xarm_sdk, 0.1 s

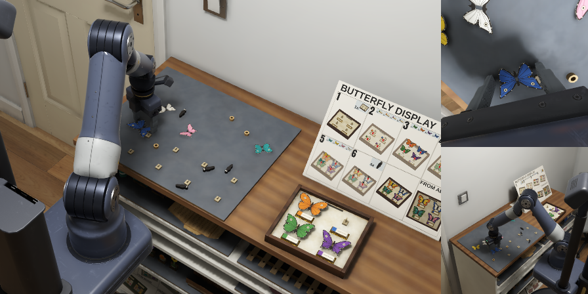R 491 191 27, 0 0 -100, -19 -98 0, 70. Base. Camera -619 -777 1443, 59 37 -72, 55 -83 3
arm.set_servo_cartesian([491.0, 191.4, 26.5, -179.7, 0.1, -11.2])
arm.set_gripper_position(542)
base.move(0.0, 0.0, 0.0)

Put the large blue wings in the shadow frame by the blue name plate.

arm.set_servo_cartesian([492.0, 190.8, 21.7, -179.7, 0.0, -11.9])
